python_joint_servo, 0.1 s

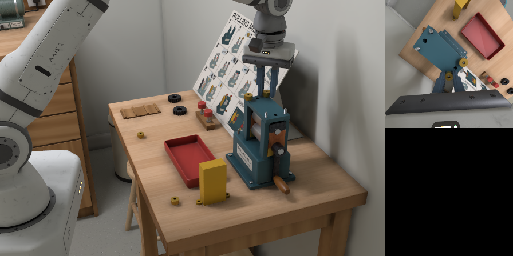R joints -23 36 79 0 65 140, 625 244 1055, 0 0 -100, -90 45 0, 18. Torso joints 528. Base. Camera 396 -794 1551, 4 87 -49, 100 -6 -3
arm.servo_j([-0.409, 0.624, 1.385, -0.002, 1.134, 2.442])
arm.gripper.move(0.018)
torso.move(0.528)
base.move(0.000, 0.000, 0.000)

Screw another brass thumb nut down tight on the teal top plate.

arm.servo_j([-0.410, 0.627, 1.379, -0.002, 1.138, 2.754])
arm.gripper.move(0.033)
